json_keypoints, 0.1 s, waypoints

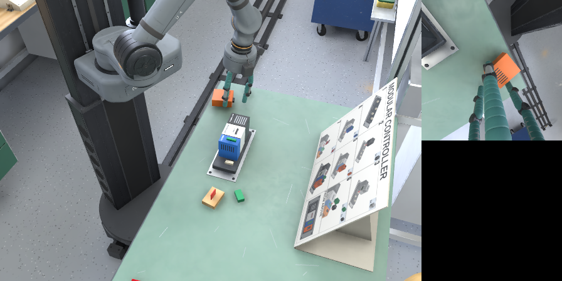R 287 263 28, -9 -7 -99, -80 -59 12, 67. Camera 981 -504 934, -49 47 -74, 71 71 -3
{"arm": {"points": [297.8, 272.1, 147.3, 321.5, 288.8, 22.9, 251.7, 237.7, 33.3]}}

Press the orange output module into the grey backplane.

{"arm": {"points": [292.3, 260.3, 193.4, 300.0, 265.7, 71.3, 260.9, 237.0, 77.3]}}
